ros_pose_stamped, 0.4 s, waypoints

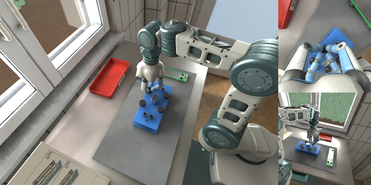R 534 -10 1034, 0 0 -100, -100 4 0, 18, tips 0 -19 157, 18 0 157, 0 18 157, -19 0 157. Base. Camera 380 379 1570, 27 -52 -81, -89 -45 -2
pose: {position: {x: 0.5339, y: -0.0102, z: 1.0337}, orientation: {x: -0.694, y: 0.720, z: -0.001, w: 0.002}}
gripper: {position: 0.0181}
thumb: {thumb_x: 0.0000, thumb_y: -0.0190, thumb_z: 0.1570}
index: {index_x: 0.0184, index_y: 0.0000, index_z: 0.1572}
middle: {middle_x: 0.0000, middle_y: 0.0181, middle_z: 0.1572}
ring: {ring_x: -0.0186, ring_y: 0.0000, ring_z: 0.1573}
base: {forward: 0.0000, left: 0.0000, turn_left: 0.000}

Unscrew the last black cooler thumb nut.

pose: {position: {x: 0.5334, y: -0.0100, z: 1.0247}, orientation: {x: -0.700, y: 0.714, z: 0.000, w: 0.001}}
gripper: {position: 0.0185}
thumb: {thumb_x: 0.0000, thumb_y: -0.0192, thumb_z: 0.1571}
index: {index_x: 0.0188, index_y: 0.0000, index_z: 0.1568}
middle: {middle_x: 0.0000, middle_y: 0.0185, middle_z: 0.1568}
ring: {ring_x: -0.0183, ring_y: 0.0000, ring_z: 0.1571}
base: {forward: 0.0001, left: 0.0000, turn_left: 0.000}
